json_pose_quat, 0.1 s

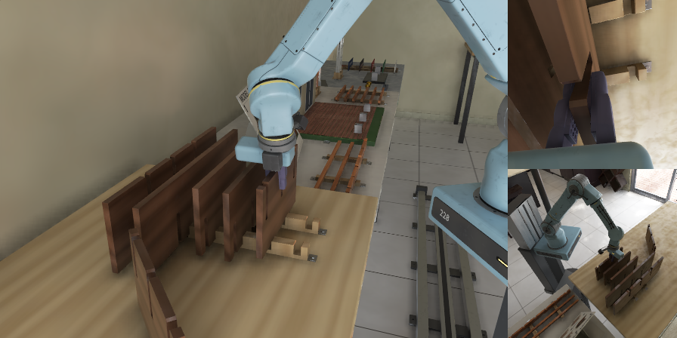R 519 -101 127, -13 -22 -97, -86 51 0, 11. Base. Camera 720 646 482, -18 -90 -39, -98 20 0
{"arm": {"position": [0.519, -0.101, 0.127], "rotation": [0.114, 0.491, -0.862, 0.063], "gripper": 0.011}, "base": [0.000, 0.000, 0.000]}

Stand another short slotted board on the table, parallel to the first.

{"arm": {"position": [0.519, -0.101, 0.147], "rotation": [0.113, 0.491, -0.861, 0.064], "gripper": 0.000}}
